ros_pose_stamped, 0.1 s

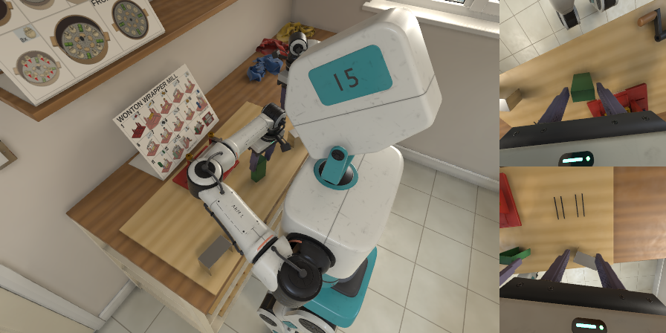R 370 -431 1050, 0 0 -100, -26 -97 0, 63. L 354 -161 968, 17 -4 -98, 26 97 0, 69. Base. Camera 33 453 1773, 33 -55 -77, -86 -51 0
right_pose: {position: {x: 0.3696, y: -0.4306, z: 1.0501}, orientation: {x: -0.991, y: 0.132, z: 0.002, w: 0.000}}
right_gripper: {position: 0.0634}
left_pose: {position: {x: 0.3538, y: -0.1614, z: 0.9683}, orientation: {x: 0.129, y: 0.988, z: -0.009, w: 0.088}}
left_gripper: {position: 0.0686}
base: {forward: 0.0000, left: 0.0000, turn_left: 0.000}

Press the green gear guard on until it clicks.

left_pose: {position: {x: 0.3538, y: -0.1614, z: 0.9682}, orientation: {x: 0.129, y: 0.988, z: -0.009, w: 0.088}}
left_gripper: {position: 0.0446}
